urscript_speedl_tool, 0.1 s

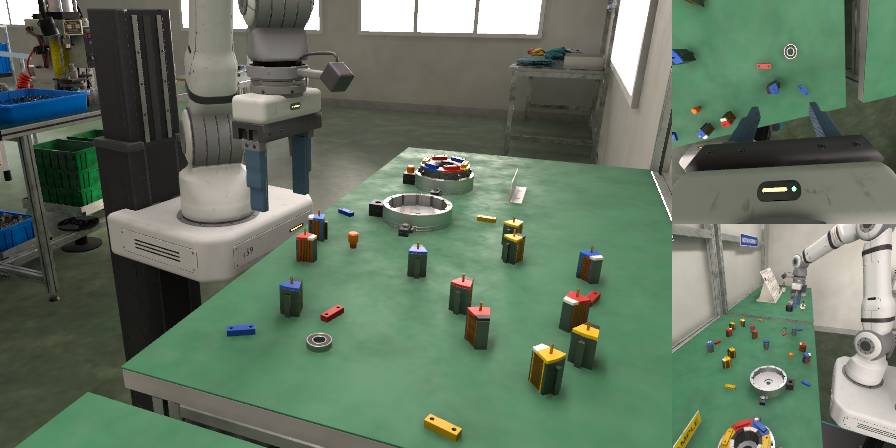R -66 208 668, 0 100 0, -55 0 -84, 71. Base. Camera 389, 0 35 94, 100 -1 0

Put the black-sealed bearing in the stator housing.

speedl(in_tool([0.106, 0.018, 0.205, 0.01, -0.02, 0.13]), a=5)
rq_move(151)
set_base([0.000, 0.000, 0.00])
